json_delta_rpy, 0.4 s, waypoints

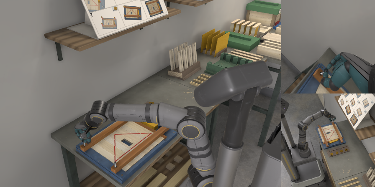R 496 204 67, 0 0 -100, 100 0 0, 5, tips 14 26 91, 15 49 91, 6 37 56. Base. Camera -221 674 807, 56 -64 -53, -75 -66 -1

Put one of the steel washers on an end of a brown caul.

{"arm": {"position": {"x": -0.6, "y": -1.3, "z": -1.7}, "grip": 0.00, "thumb": {"thumb_x": 0.2, "thumb_y": 3.1, "thumb_z": -1.2}, "index": {"index_x": 0.9, "index_y": -3.0, "index_z": -1.6}, "middle": {"middle_x": 0.0, "middle_y": 0.0, "middle_z": 0.1}}}
